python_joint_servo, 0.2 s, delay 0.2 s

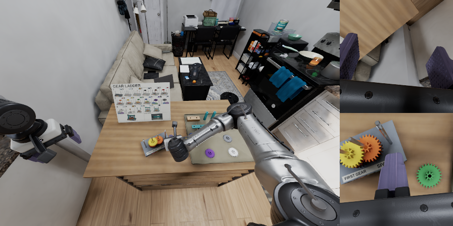R joints 61 52 -94 129 16 -95 -73, 453 -255 149, 63 -31 -71, -44 -90 1, 0. L joints 96 29 -86 85 95 -97 56, 585 137 376, 0 0 -100, 0 100 0, 94. Torso joints 465. Base. Head -40 50. Camera 219 -49 751, 49 -41 -77, -64 -77 0
right.servo_j([1.067, 0.909, -1.642, 2.253, 0.281, -1.658, -1.267])
right.gripper.move(0.000)
left.servo_j([1.683, 0.504, -1.504, 1.479, 1.658, -1.701, 0.984])
left.gripper.move(0.094)
torso.move(0.465)
base.move(0.000, 0.000, 0.000)
head.move(-0.697, 0.872)

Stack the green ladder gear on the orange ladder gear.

right.servo_j([1.047, 0.941, -1.666, 2.258, 0.236, -1.600, -1.280])
right.gripper.move(0.040)
left.servo_j([1.682, 0.505, -1.503, 1.481, 1.659, -1.700, 0.986])
head.move(-0.696, 0.872)
